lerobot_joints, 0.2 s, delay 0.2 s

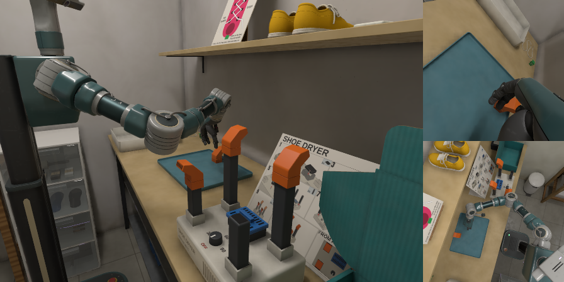R joints 57 40 -53 85 89 -75 -62, 583 -115 164, 17 -4 -99, -4 100 -4, 58, tips 15 10 125, 24 83 125, 6 83 125, -10 40 66, -22 40 59. Torso joints 752. Base. Camera 93 -1032 497, 45 84 -30, 88 -48 -1
{"j1.pos": 57.2, "j2.pos": 40.0, "j3.pos": -53.3, "j4.pos": 84.6, "j5.pos": 88.9, "j6.pos": -75.0, "j7.pos": -62.4, "grip.pos": 61, "thumb_x.pos": 14.7, "thumb_y.pos": 9.7, "thumb_z.pos": 124.6, "index_x.pos": 24.1, "index_y.pos": 83.0, "index_z.pos": 125.4, "middle_x.pos": 6.2, "middle_y.pos": 83.4, "middle_z.pos": 125.4, "ring_x.pos": -10.2, "ring_y.pos": 40.3, "ring_z.pos": 66.2, "little_x.pos": -21.7, "little_y.pos": 39.5, "little_z.pos": 59.4, "t1.pos": 751.6, "forward.pos": 0.0, "left.pos": 0.0, "turn_left.pos": 0.0}

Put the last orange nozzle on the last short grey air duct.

{"j1.pos": 58.9, "j2.pos": 26.9, "j3.pos": -56.0, "j4.pos": 71.7, "j5.pos": 82.2, "j6.pos": -66.8, "j7.pos": -67.1, "grip.pos": 61, "thumb_x.pos": 14.8, "thumb_y.pos": 10.4, "thumb_z.pos": 124.6, "index_x.pos": 24.1, "index_y.pos": 83.1, "index_z.pos": 125.4, "middle_x.pos": 6.2, "middle_y.pos": 82.8, "middle_z.pos": 125.3, "ring_x.pos": -10.2, "ring_y.pos": 39.9, "ring_z.pos": 65.5, "little_x.pos": -21.5, "little_y.pos": 39.5, "little_z.pos": 59.6, "t1.pos": 751.9, "forward.pos": 0.0, "left.pos": 0.1, "turn_left.pos": 0.0}
